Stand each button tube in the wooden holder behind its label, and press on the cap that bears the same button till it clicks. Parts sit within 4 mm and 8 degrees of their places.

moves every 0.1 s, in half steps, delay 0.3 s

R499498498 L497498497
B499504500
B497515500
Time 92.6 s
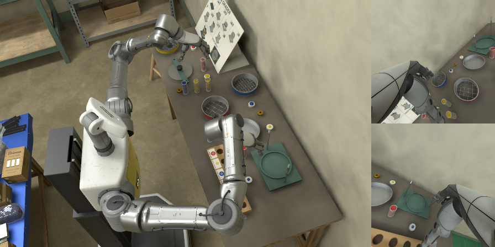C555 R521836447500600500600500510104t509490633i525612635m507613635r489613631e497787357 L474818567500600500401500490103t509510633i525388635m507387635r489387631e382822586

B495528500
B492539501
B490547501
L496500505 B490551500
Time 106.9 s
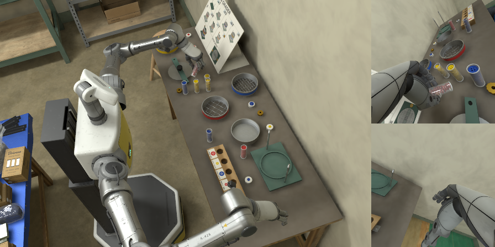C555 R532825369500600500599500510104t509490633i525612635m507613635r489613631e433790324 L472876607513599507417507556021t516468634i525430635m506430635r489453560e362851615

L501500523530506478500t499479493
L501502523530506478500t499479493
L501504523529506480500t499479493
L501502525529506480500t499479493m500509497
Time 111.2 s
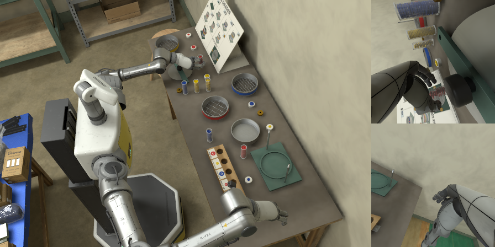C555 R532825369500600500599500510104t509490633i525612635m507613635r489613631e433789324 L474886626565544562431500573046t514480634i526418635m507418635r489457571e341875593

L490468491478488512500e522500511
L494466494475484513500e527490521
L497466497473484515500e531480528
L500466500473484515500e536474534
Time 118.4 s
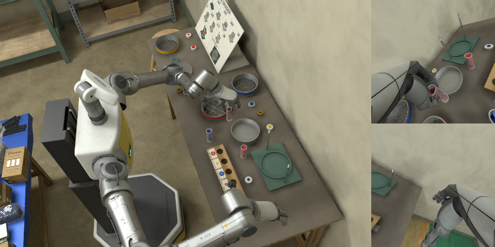C555 R532825369500600500599500510104t509490633i525612635m507613635r489613631e432789324 L511865513500600500401500515020t515469634i526433636m507433635r489453560e445863578

L495502371498498499500t500481494e562470414
L496502369t500481494e556466411
L495500371498500499500t500481494e549472402
L495500373t500481494e539482391
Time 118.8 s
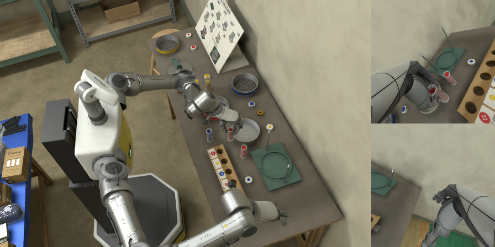C555 R532825369500600500599500510104t509490633i525612635m507613635r489613631e432789324 L511865483500600501401500514019t515469634i526433636m507433635r489453560e460856562

L497500378t500481494e529486392
R497496503 L498502391t500481494e522478406
L496506411t500481494e520462433
L497512434t500481494e520452462
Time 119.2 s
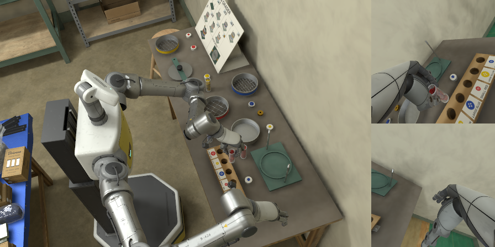C555 R532825369500600500599500510104t509490633i525612635m507613635r489613631e432789324 L510866455499600501401499514019t515469634i526433636m507433635r489453560e470850539

L498516460t500481494e515460479
L499514481t500481494e509474492
L499506496498498499500t500481494e504488499
Lt500481494
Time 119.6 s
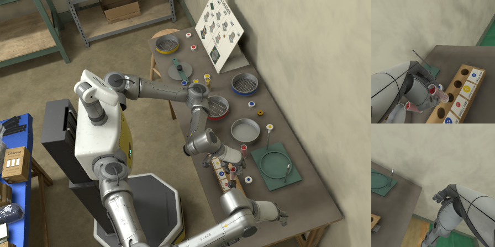C555 R532825369500600500599500510104t509490633i525612635m507613635r489613631e432788324 L510869439500600501401500514019t515469634i526433636m507433635r489453560e474842528

L499498504498500499500t500481494
Lt501481494
Lt501481494
Lt501481494
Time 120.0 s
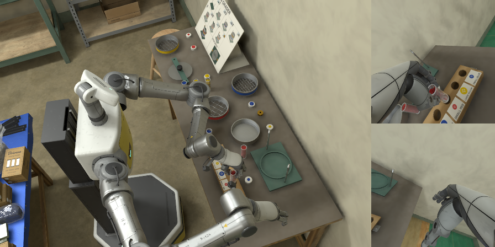C555 R532825369500600500599500510104t509490633i525612635m507613635r489613631e432789324 L510870438500600500401500513019t515469634i526433636m507433635r489453560e474840528

Lt501482494
L497496503t501482494
Lt501482495
L499498504t501481495
Lt501481495
Lt501481494
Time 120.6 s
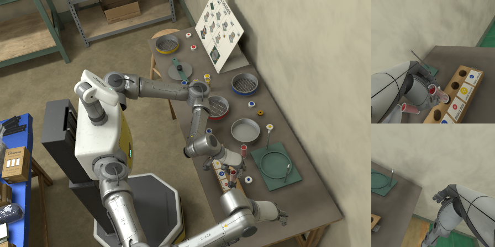C555 R532825369500600500599500510104t509490633i525612635m507613635r489613631e432789324 L510870438500600500401500513020t515469634i526433636m507433635r489453560e474840528

Lt501481494
L498504501t501481494
L498512501t501481494
L498520501499500502500t501481494
L498526501t501481494
